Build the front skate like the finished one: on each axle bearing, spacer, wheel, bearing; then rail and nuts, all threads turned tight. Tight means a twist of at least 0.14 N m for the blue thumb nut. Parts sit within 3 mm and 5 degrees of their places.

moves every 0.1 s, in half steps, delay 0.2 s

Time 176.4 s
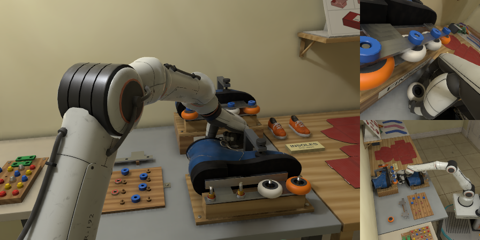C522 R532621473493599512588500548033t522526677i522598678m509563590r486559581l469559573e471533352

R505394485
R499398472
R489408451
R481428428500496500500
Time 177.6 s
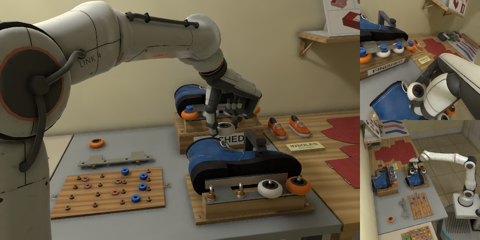C522 R529584435493599512583499556033t522526677i522598678m509564589r486560580l469560572e458516315

R509510393496490501500
R513524406496492501500
R517544426498494500500
R516556452498496500500
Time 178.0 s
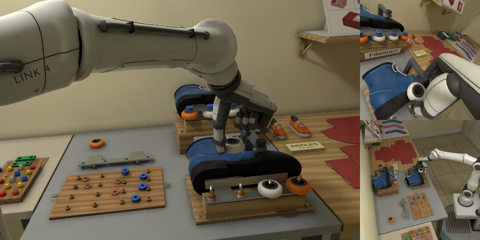C522 R530585412492599512579499562033t522526677i522598678m509564589r486560580l469560572e448515300

R510554474
R504538489
R501518496
hold
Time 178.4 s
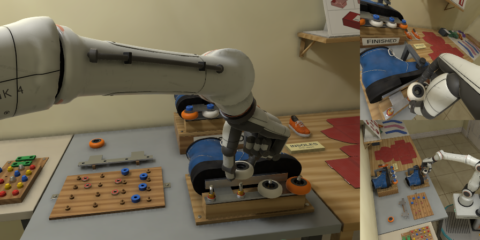C522 R533597400491599511577500564033t522526677i522598678m509564589r486560580l469560572e444516297

hold
hold
hold
hold
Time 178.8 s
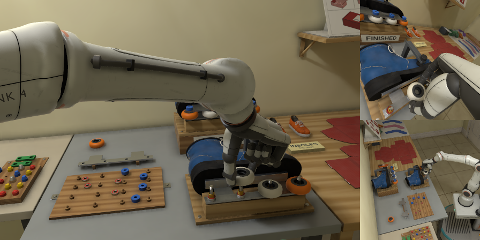C522 R533598400491599511577500564033t522526677i522598678m509564589r486560580l469560572e445516297

R498500502
hold
hold
hold
R502512500
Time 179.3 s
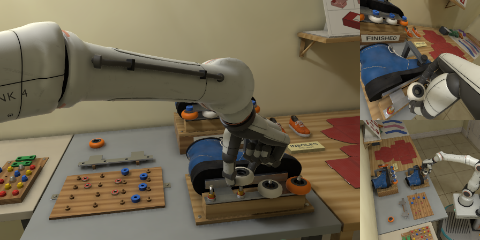C522 R533598400491599511577500564033t522526677i522598678m509564589r486560580l469560572e445516297

R504526501
R502534500
R500530500
R500528498
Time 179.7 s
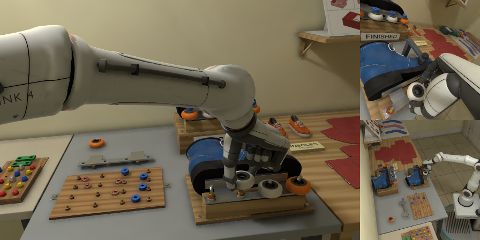C522 R534602400491599510577500564033t522526677i522598678m509564589r486560580l469560572e446515298

R500526498
R500522498
R500516500
hold
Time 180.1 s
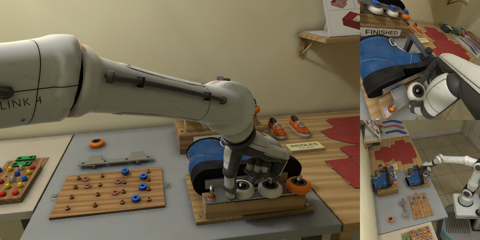C522 R533609400491599511577500564033t522526677i522598678m509564589r486560580l469560572e447515299

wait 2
R502502498t501526495i503477494
Rt500509499i501492499
Rt500499500i500501500
Rt500499500i500501500
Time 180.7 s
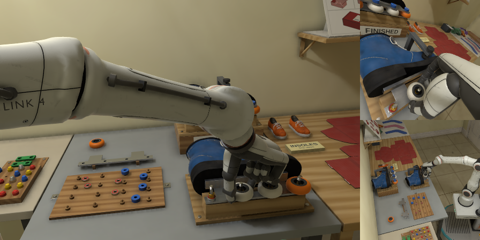C522 R533610400491599511577500564033t522526677i522598678m509564589r486560580l469560572e447515299

Rt500498500i500502500
R500500500t499498500i500502500
Rt499495500i500507500m500499502r500499502l500499502
Rt499493500i500511500m500499508r500498506
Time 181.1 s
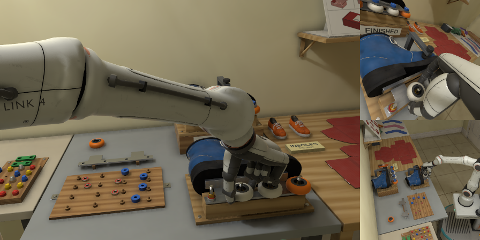C522 R534610400491599511577500564037t523524677i522600678m509564589r486560580l469560572e447515300

Rt499496500m500497510r500498505l501497507
Rt499500500m500498510r500498509l502496506
R500496498t500503500m500500508r500499507l501498507
R500484498r500499506l501499505
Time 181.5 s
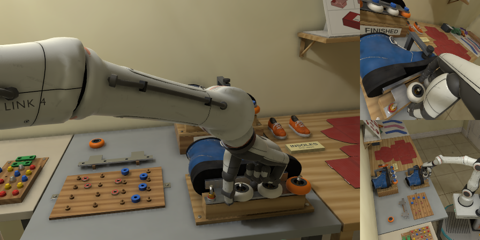C522 R534610400491599511577500564047t522518677i522611678m509562597r486558585l469558575e447515300

R500468500m500501503l500501504
R500452500r500500502l501500503
R498440502t500498500i500503500m500500501
R489432508500498500500t500496500i500504500r500500501
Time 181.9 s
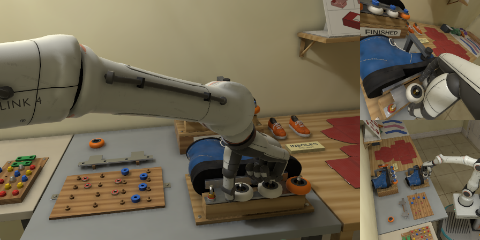C522 R534607400491599511577500564045t522520677i522612678m509562604r486557592l470555583e446515299

R481428518498494500500
R470422528498492498500
R462414535498488498500
R453414543500486498500
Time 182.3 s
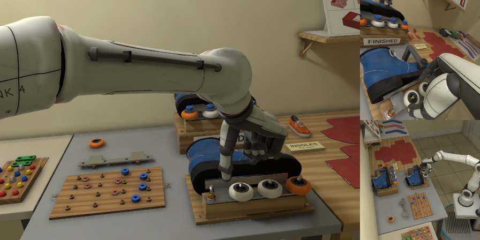C522 R531592402491599510576500565050t521517677i522615678m509562605r486557594l470555585e445516296

R446426550500488500500
R435448558498488500500
R427470566498486500500
R422488573500486498500
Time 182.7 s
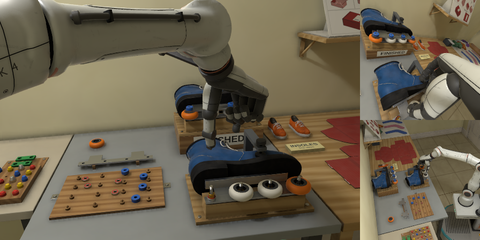C522 R522575411493599509570499572051t521517677i522616678m509562605r486557594l470555585e445516296

R420496573500486498500
R419502571500488500500
R420500573502488500500
R422500573502486500500
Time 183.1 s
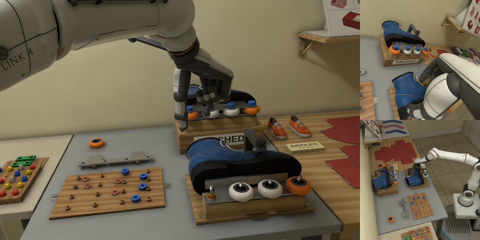C522 R506571426494600506563499578051t521517677i522616678m509562605r486557594l470555585e449515300

R421502571500486500500
R421510571500488500500
R421518571502488500500
R425528568502486500500
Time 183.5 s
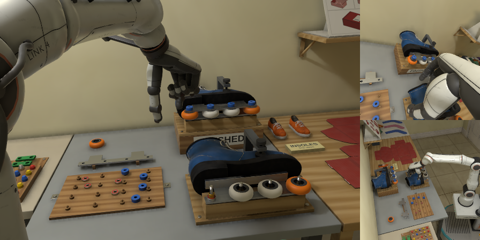C522 R488571442495600504555499584051t521517677i522616678m509562605r486557594l470555585e452515309

R427536566500486500500
R429544566500488500500
R431546565502488500500
R432546563502488500500
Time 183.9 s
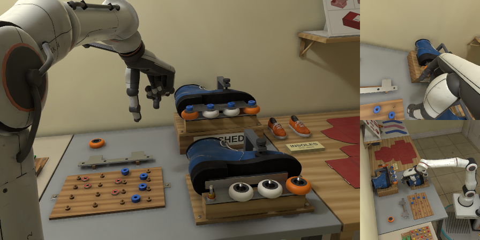C522 R472576457496600503547499588051t521517677i522616678m509562605r486557594l470555585e453517321

R430546563502488500500
R430546563502488500500
R430546563502486500500
R430546563502486500500
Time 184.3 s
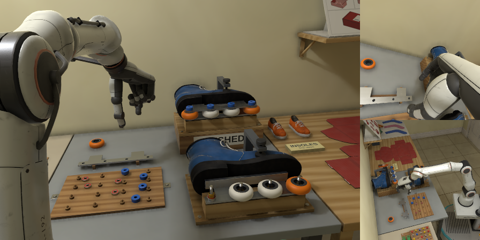C522 R456587471497600502539500592051t521517677i522616678m509562605r486557594l470555585e451521334

R430546563502488500500
R432546563502488500500
R432544563500488500500
R433546565500488500500
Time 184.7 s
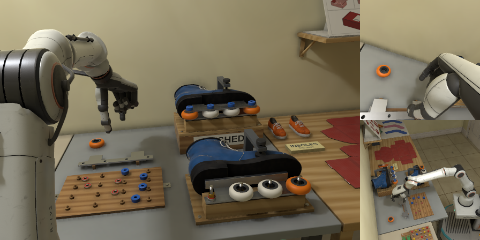C522 R441597485498600501529500596051t521517677i522616678m509562605r486557594l470555585e447528349

R432544563502488500500
R441542555502488500500
R450538550504490499500
R464536537502494500500
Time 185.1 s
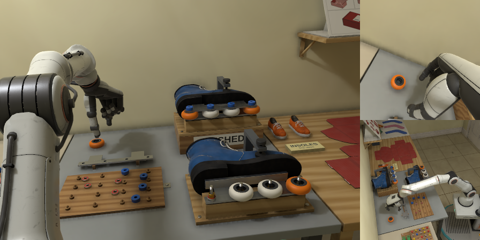C522 R425607499500600499521501598051t521517677i522616678m509562605r486557594l470555585e441540364

R476532525
R492516514
R499504504
hold
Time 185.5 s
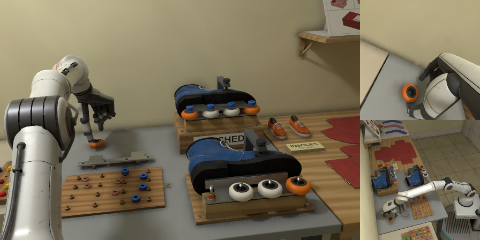C522 R416616508501600499516501599051t521517677i522616678m509562605r486557594l470555585e436553374

hold
hold
hold
R504496497
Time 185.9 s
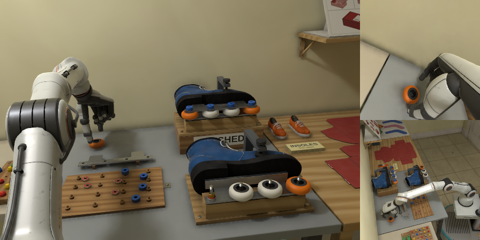C522 R416616509500600499516500599051t521517677i522616678m509562605r486557594l470555585e436552374

hold
R503496495
hold
hold
hold
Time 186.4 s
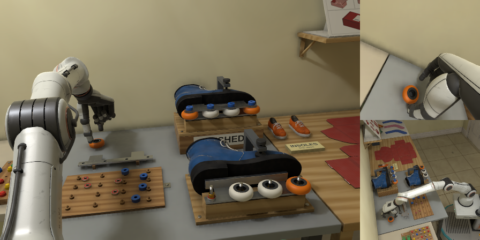C522 R416615508500600500516500599051t521517677i522616678m509562605r486557594l470555585e436552374

R499518496
R497536494
R497540496
R502528498
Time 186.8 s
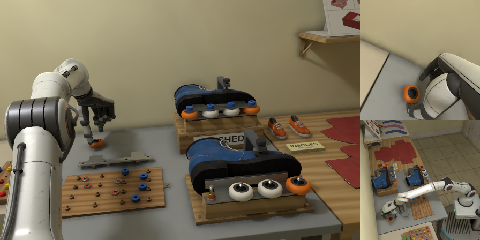C522 R416618508500600499516501599051t521517677i522616678m509562605r486557594l470555585e436552373

R502520498
R502514498
hold
R501500496
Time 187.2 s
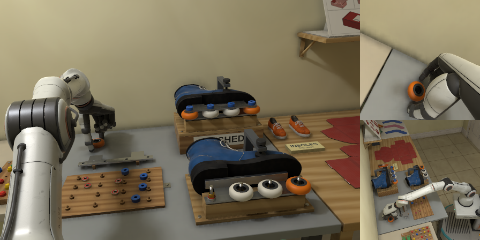C522 R416625508500600499516501599051t521517677i522616678m509562605r486557594l470555585e436552374

hold
Ri499500500
Rt500504500i500497500
Rt500506500i500495500
hold
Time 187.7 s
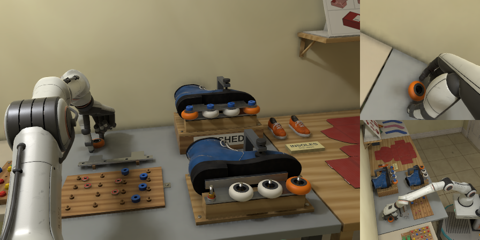C522 R415625508500600500516500599051t521517677i521616678m509562605r486557594l470555585e436552373

Rt500505500i500495500
Rt500504500i500495500
Rt500504500i500495500
Rt500504500i500495500
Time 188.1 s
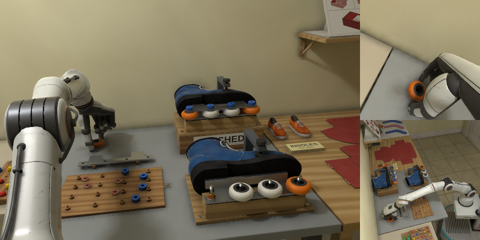C522 R415625508500600500516500599043t521522677i521611678m509562605r486557594l470555585e436552373

Rt500505500i500495500
Rt500505500i500494500
Rt500505500i500494500
Rt500505500i500494500
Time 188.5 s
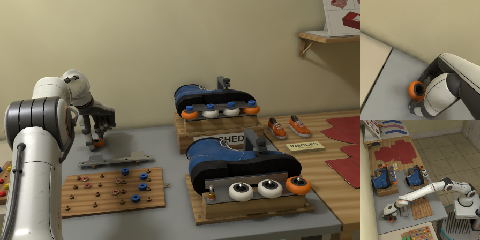C522 R415625508500600500516500599037t521526677i521606678m509562605r486557594l470555585e436552373

Rt500501500i500499500
Rt501511498i501488498m500500498r500501498l500500499
Rt502523495i503477495m500499495r500500496l500500496
Rt503532492i504468491r500500496l501501496
Rm500500495r500500496l501501496
Rt502531492i504467491m500500495r500500496l501501496
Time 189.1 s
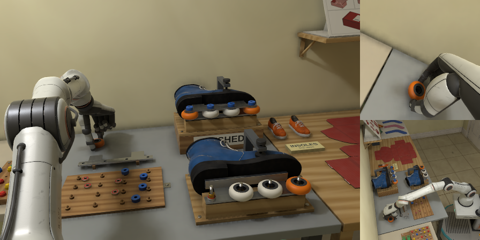C522 R416625508500600500516500599030t522531677i522603678m509561602r486557591l470555582e436552373

Rr500501496
R502500498m500500496r500501496l500501497
Ri504468491m500500496r500501496l500501497
R502494498
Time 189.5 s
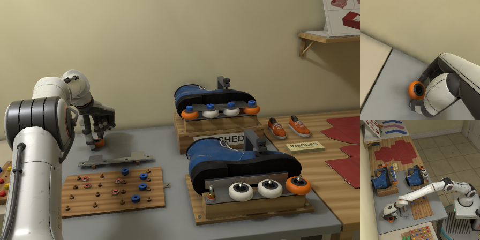C522 R415625508500600500516500599030t522531677i522602678m509561596r486557586l470557578e436552373

R503486495m500501496r500501496l500501497
R515470483
R528452466502504500500
R546442449502508500500m500502498r499502499l500501499
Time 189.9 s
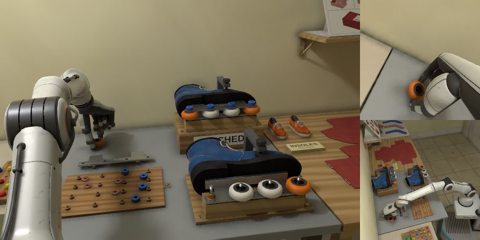C522 R416624507501600499516500599030t521531677i521602678m509562591r486558582l469558574e436552373

R556440437500512500500
R563440432498514500500
R562438430498512500500r500502499
R564440429498512500500
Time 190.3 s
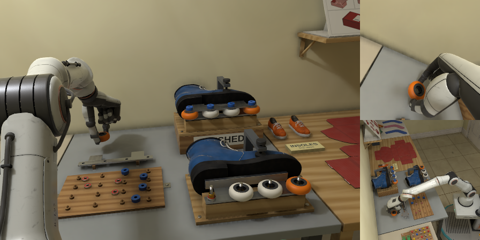C522 R426612496500600501522499597031t521531677i521602678m509564589r486560580l469559573e440539363

R564440429498514500500
R562440430496514499500
R564438429496514499500
R562438430498512498500
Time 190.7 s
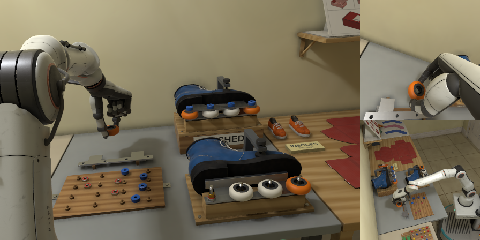C522 R439600482500600501532499595031t521531677i521602678m509564589r486561579l469559573e445527347

R564440429498512498500
R564440427498514498500
R564440429498514498500
R562440430498512498500
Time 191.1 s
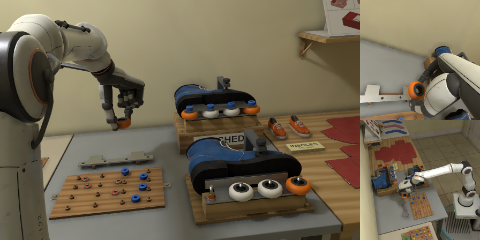C522 R453587467500600501541499591031t521531677i521602678m509564589r486561579l469559573e449520332

R564440429496512499500
R568450425496514501500
R569460422498514500500
R573476420498514498500
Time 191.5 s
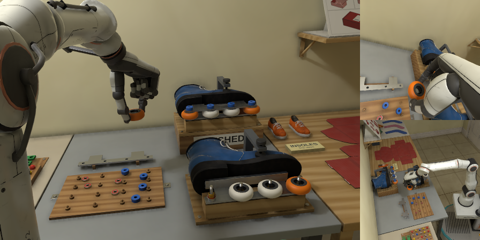C522 R468574450500600501551500586031t521531677i521602678m509564589r486561579l469559573e451516315

R574488417498514498500
R574496417498514498500
R574496417498512498500
R575496419498512498500
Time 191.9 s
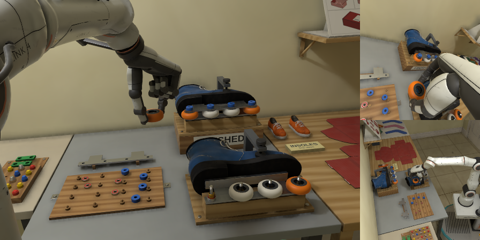C522 R482572434500600501558499581031t521531677i521602678m509564589r486561579l469559573e451515304

R574498417498514498500
R573510420498514498500
R570526424498514498500
R561550434498514498500
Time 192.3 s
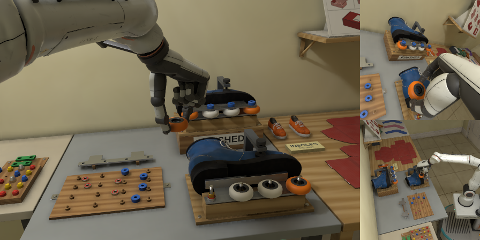C522 R497572417500600501566499575031t521531677i521602678m509564589r486561579l469559572e447516292

R551570444498514498500
R541580456498512498500
R534580463498512498500
R526570473
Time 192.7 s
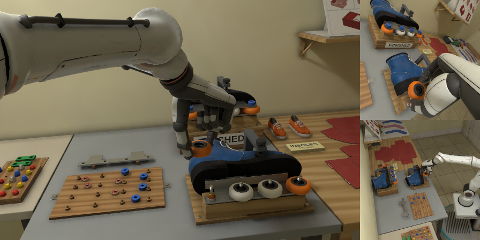C522 R510584403499600501573500568031t521531677i521602678m509564589r486561579l469559573e442517286

R519560480500506498500
R510546488
R501538496
R500532500
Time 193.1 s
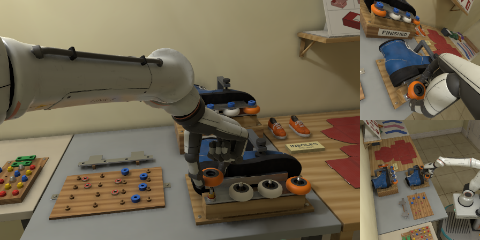C522 R515600398500600500577500564031t521531677i521602678m509564589r486561579l469559572e440517286

R500530502
R500526500
R500524498
R500518498
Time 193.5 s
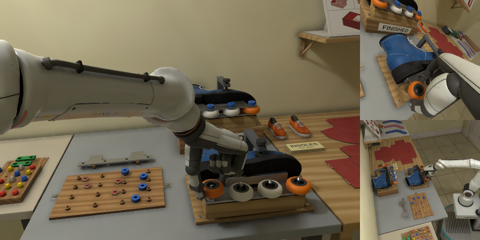C522 R515606398500600500577500564031t521531677i521602678m509564589r486561579l469559572e441517287

R500514500
R500508500
hold
hold
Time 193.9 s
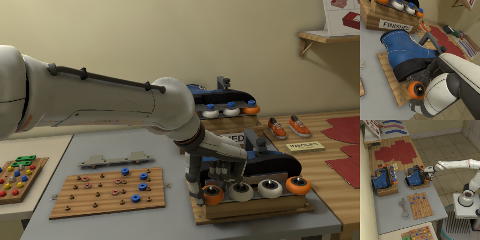C522 R515610398500600500577500564031t521531677i521602678m509564589r486561579l469559573e442517288

Rt502524494i503475494
Rt501508499i501492499
Rt500499500i500501500
Rt500499500i500501500
Rt500498500i500502500
Rt500498500i500502500
Rt500495500i500504500m500499502r500499502l500499502
Ri500504500m500499508r500500505l500500504
Rt500497500m500499508r500499506l500499505
Rm500500509r500495507l501497508
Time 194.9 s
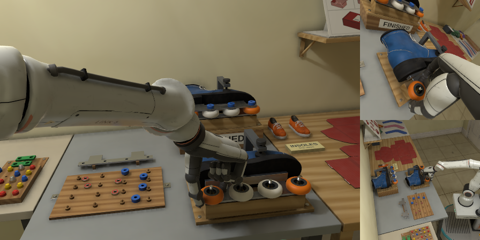C522 R515610398500600500577500564037t522527677i521606678m509564589r486561580l469559573e442517288

R500496500m500499508r500496506
R500484500m500499507r500498506l501499503
R500468500i500499500r500501505l501500502
R500450500m500500502r500500503l501500502
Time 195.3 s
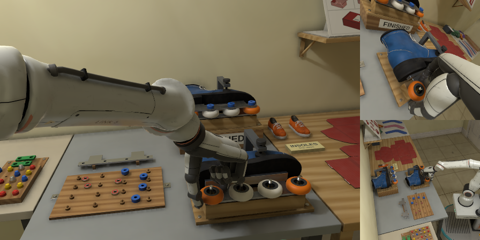C522 R515610398500600500577500564041t522524677i521609678m509563601r486557588l469556581e442517288

R500444500r500500502
R494444503l500499502
R487450506
R477452510
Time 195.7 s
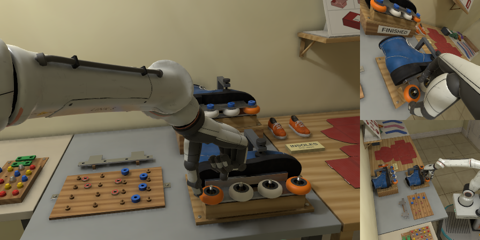C522 R515600398500600500577499564040t522524677i521609678m509562605r486557593l470556584e440517286

R474458513
R483476509
hold
R500500500
